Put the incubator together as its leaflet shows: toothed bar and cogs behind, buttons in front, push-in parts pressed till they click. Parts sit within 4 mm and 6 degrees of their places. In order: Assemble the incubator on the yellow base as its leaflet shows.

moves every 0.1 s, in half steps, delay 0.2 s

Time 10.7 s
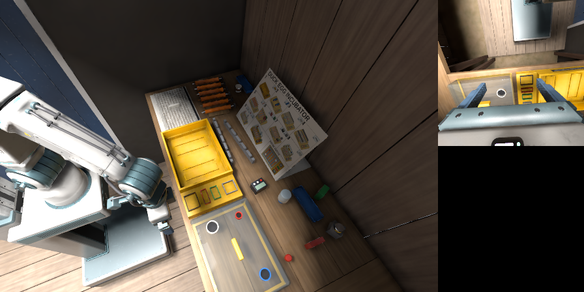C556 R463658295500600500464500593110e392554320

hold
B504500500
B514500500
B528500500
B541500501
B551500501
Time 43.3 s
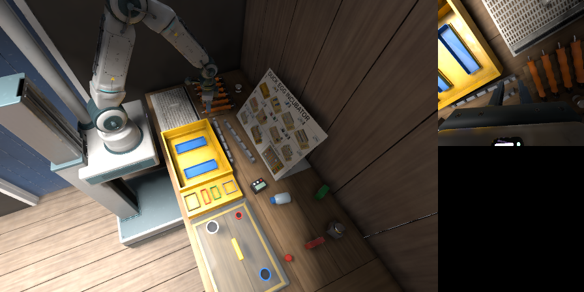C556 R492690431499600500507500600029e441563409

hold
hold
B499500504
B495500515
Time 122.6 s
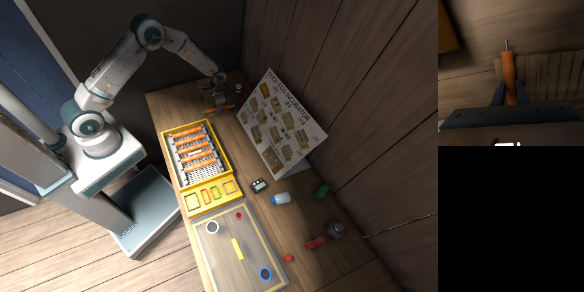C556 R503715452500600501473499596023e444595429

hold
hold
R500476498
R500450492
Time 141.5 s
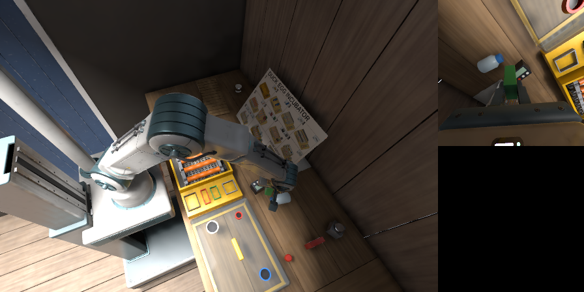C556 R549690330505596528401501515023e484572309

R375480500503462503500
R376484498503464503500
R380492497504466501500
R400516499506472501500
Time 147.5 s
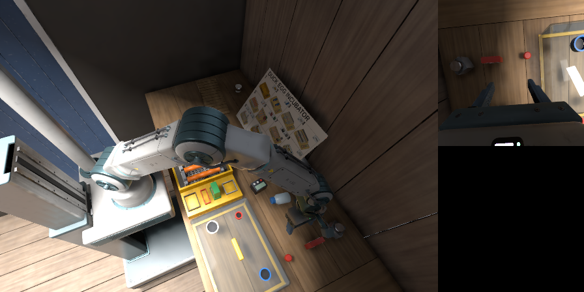C556 R575690289508597478407500463072e497585311

R543534479
R516530491497500497500
R502518498
hold
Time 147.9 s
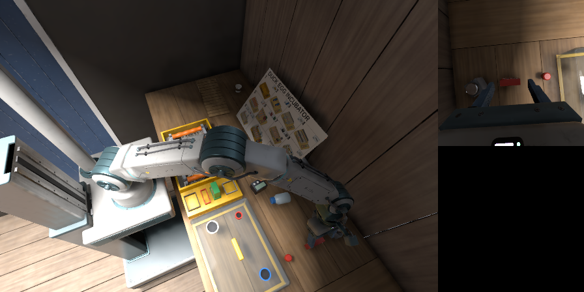C556 R591696281512594469407500463072e507599311

hold
hold
hold
R500528498
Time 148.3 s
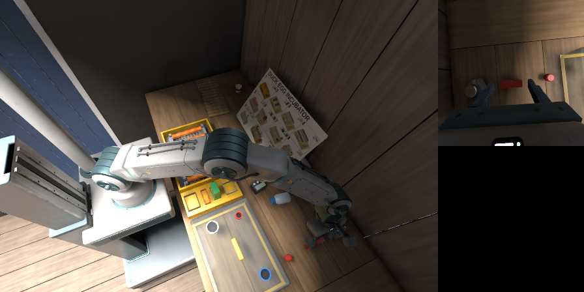C556 R591698281513594468407500463072e508601311

R502554498500502500500
R502558498
R500540500
R498518500
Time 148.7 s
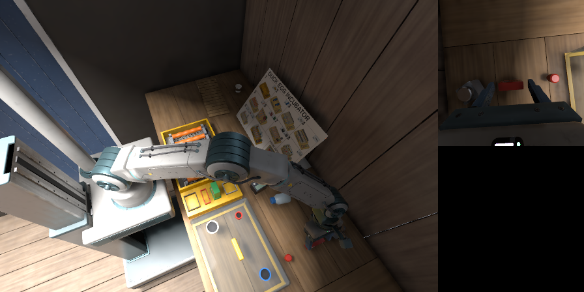C556 R591706280512594468407500464072e509604311

R500506500
hold
R500500500500500500474
hold
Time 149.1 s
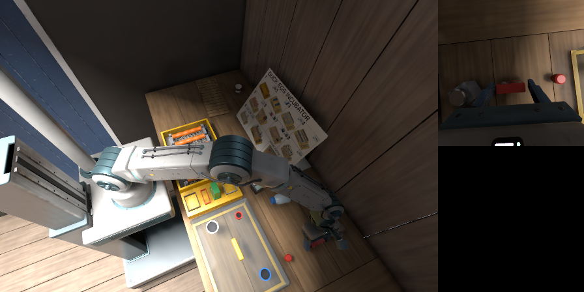C556 R591709280512594468407500464072e511607311

hold
hold
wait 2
R498480502
R491458504500504500500
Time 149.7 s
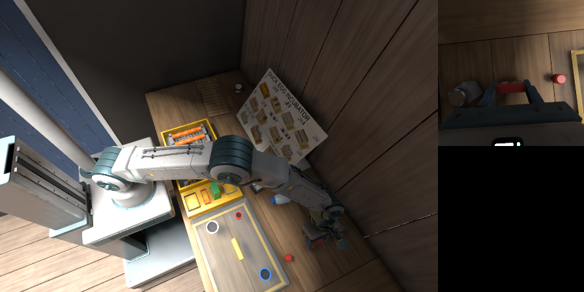C556 R591709280512594468407500464055e511607311

R462440516504514499500
R428434530506526499500
R406436539508534500500
R394446545508538502500
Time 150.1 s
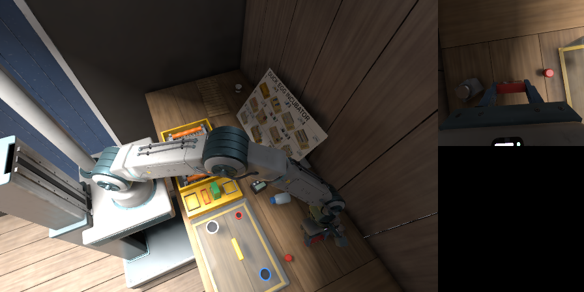C556 R586700283511594469404501471055e508600312

R392454547508540502500
R392454547506544501500
R390454544505546503500
R390454546505548503500
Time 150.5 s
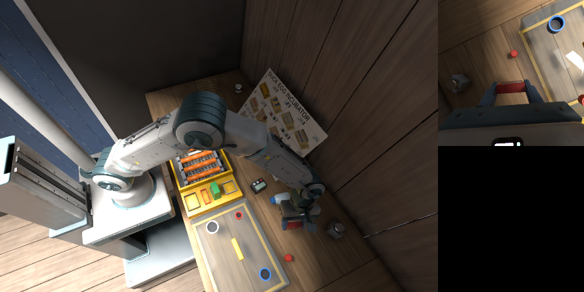C556 R564689292503596472400503499055e495581319

R390454546505550503500
R390454546503552505500
R388458546503552507500
R388462548501552506500
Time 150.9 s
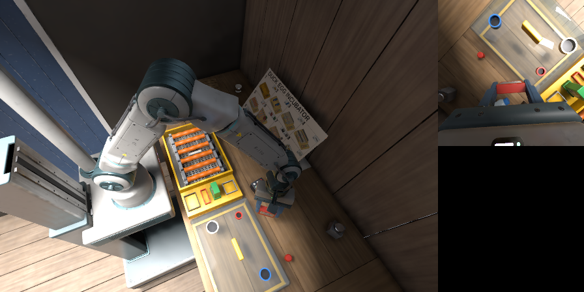C556 R541679302493597477406502534055e480567325

R386468547499550506500
R386476547499548506500
R386490547497546505500
R386508547496546507500
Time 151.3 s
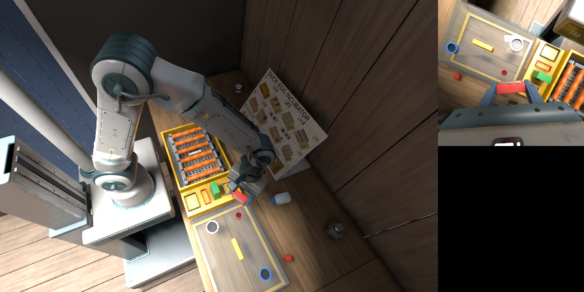C556 R517672312482597481425499566055e464558328

R397538544494542507500
R414566537494538507500
R444584525497532505500
R471584512497524503500
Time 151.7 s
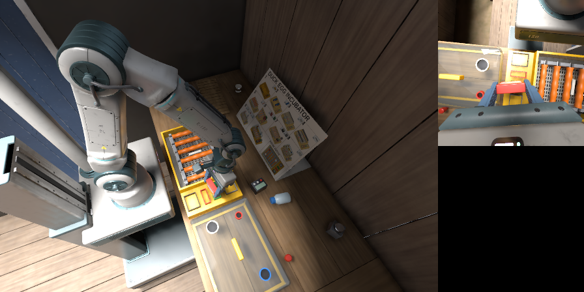C556 R494676322473595485449499586055e452554330

R489564504498514502500
R496540501500506502500
R498516500500502500500
R500504500
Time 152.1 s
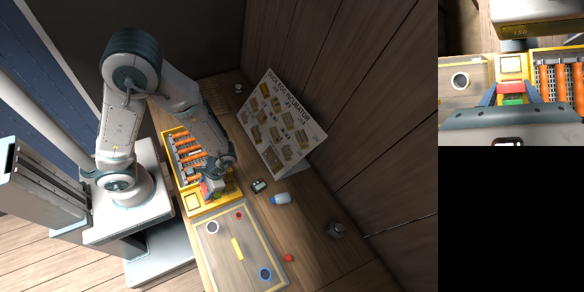C556 R489692325468594487463500593055e465559334

hold
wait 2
R500500500
R500504500
R502508500
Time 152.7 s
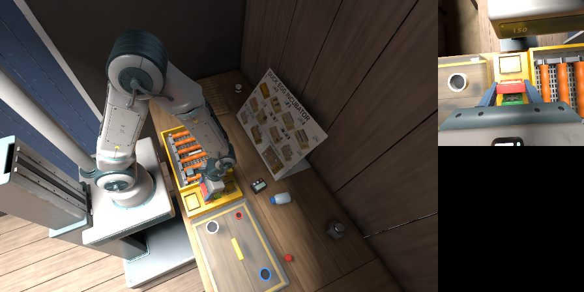C556 R488693325468594488464500593055e467560334

R502512500
R502512500
R500510500
R500510500
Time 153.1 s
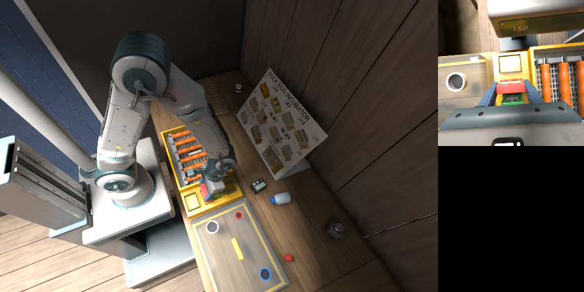C556 R489695325468594488464500593055e469561334

R500512500
R500510500
hold
hold
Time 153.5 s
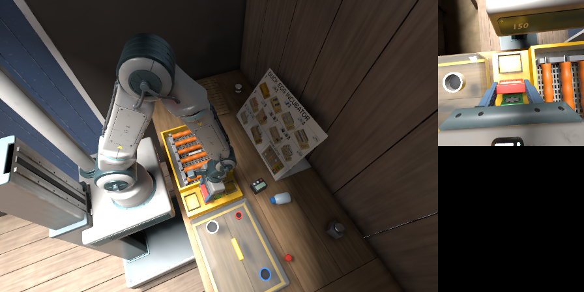C556 R489697325468594487464500593055e471562335

R500512500
R500520500
R500526500
R500526500
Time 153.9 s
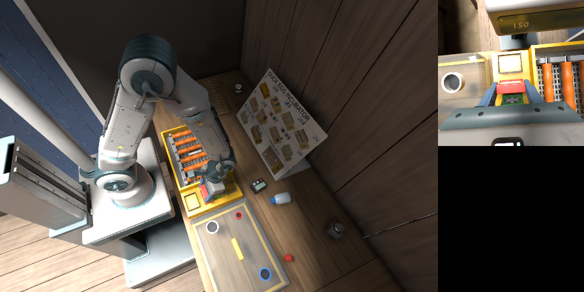C556 R489697325468594487464500593055e471562335

hold
hold
hold
hold
hold
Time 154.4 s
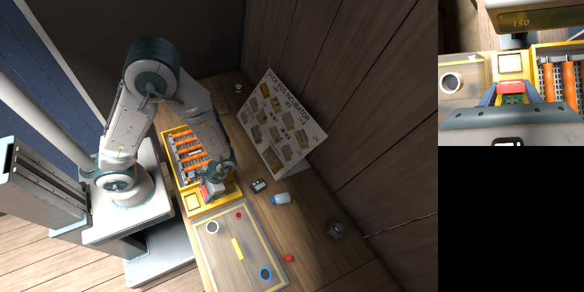C556 R489698325468594487464500593055e473563335

R500510500
R500500498
R500498498500500500500
R500498498500500500512
hold
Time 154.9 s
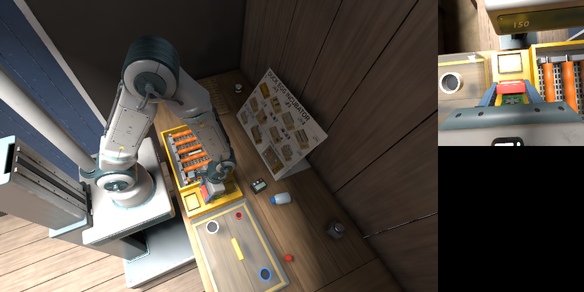C556 R489698325468594488464500593055e472563335

R500498500
hold
hold
hold
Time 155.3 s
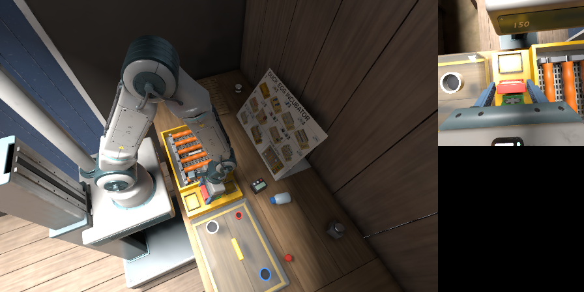C556 R489698324468594488464500593067e472563335

R500484500
R502464500
R509444498498502498500
R524436493497506495500
R561454484495512493500
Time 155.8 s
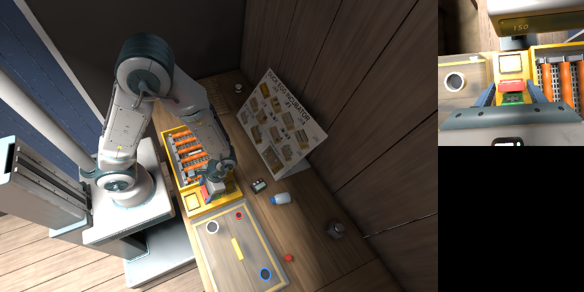C556 R489694325468594488464500593067e468561334

R597480476494516489493
R618500472491520484500
R621508470492524482500
R620510472492526480500
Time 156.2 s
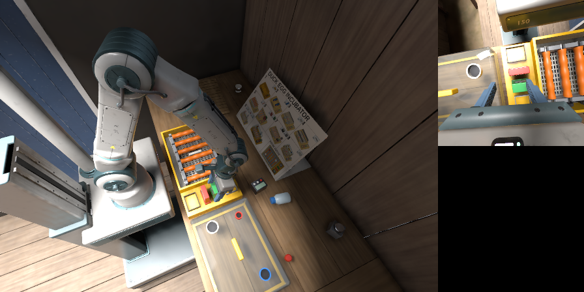C556 R501685321473595487471505596060e465559333

R621510470492528478500
R621510470493528476500
R621510470493530476500
R621510470493532474500
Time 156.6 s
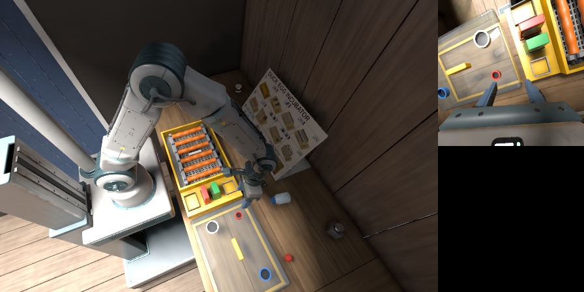C556 R527686315483597485491513599060e477566334

R622510473495532474500
R623508471497530475500
R623508471498530473500
R621510470498530473500
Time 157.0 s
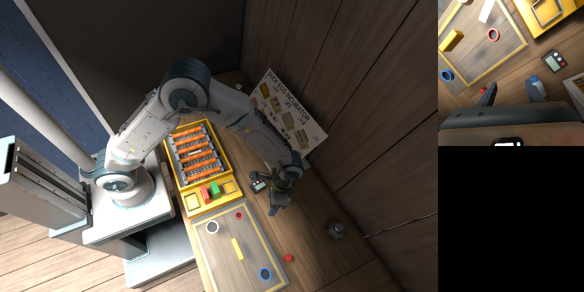C556 R553688308497598483517518597060e488575334

R620508472500530473500
R620508472501530476500
R621508470503528476500
R621510470503524478500
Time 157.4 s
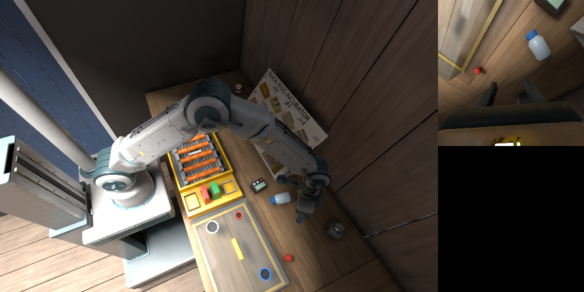C556 R579689302511597480540514590060e500587333

R618512472503522478500
R603522475502518482500
R582532479503514486500
R550536488502510490500
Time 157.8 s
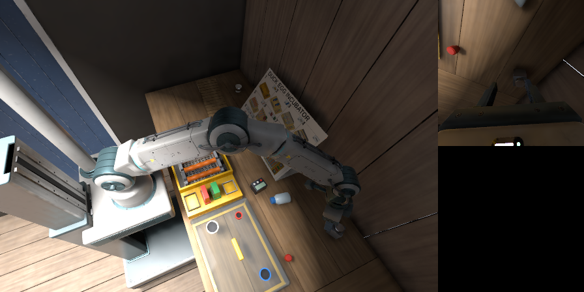C556 R604691296521595479558505581060e511606329

R519532496
R504518501
hold
hold
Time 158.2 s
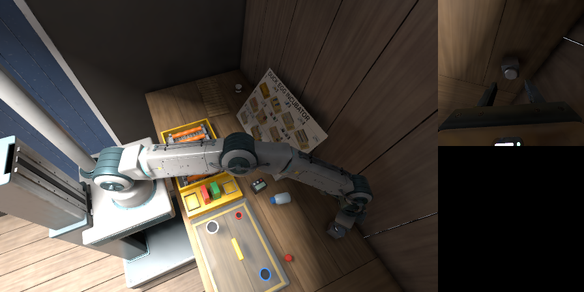C556 R616697293526594478564500577060e517622324

hold
hold
R500524500
R502548498
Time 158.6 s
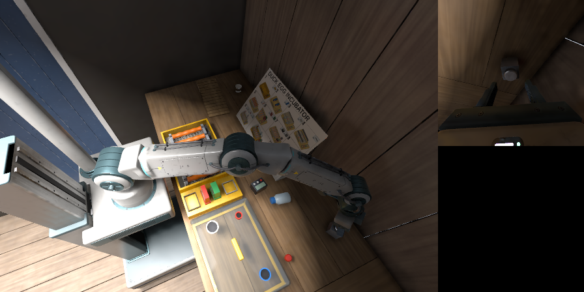C556 R616698293526594478564500577060e517622324

R502558498
R500550500500500498500
R500536502
R500524502
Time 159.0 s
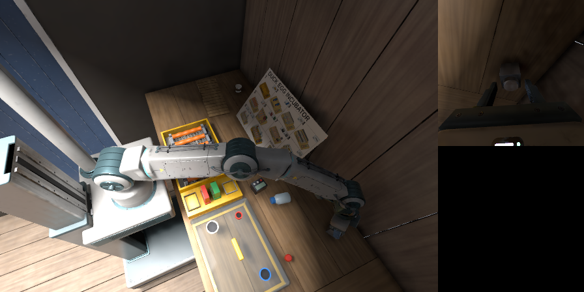C556 R616708293526594478564500577060e518627324

R500512500
hold
hold
R500500500500500500474
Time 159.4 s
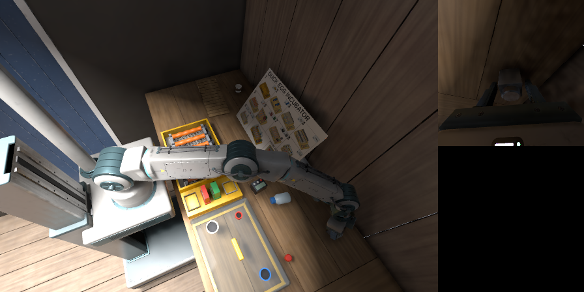C556 R616712293527594478564499577060e519630324

hold
hold
hold
hold
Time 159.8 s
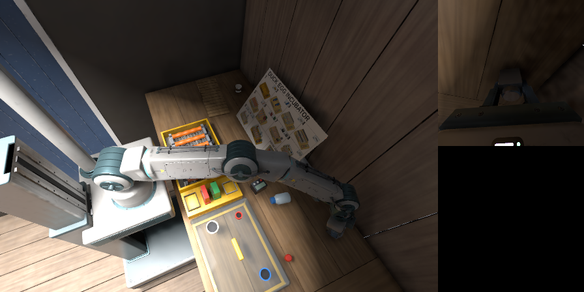C556 R616712293527594478564499577044e519630324

hold
R498480500
R493460503500502500500
R464448515500504500500
R431452528500508500500
R408458538500510500500
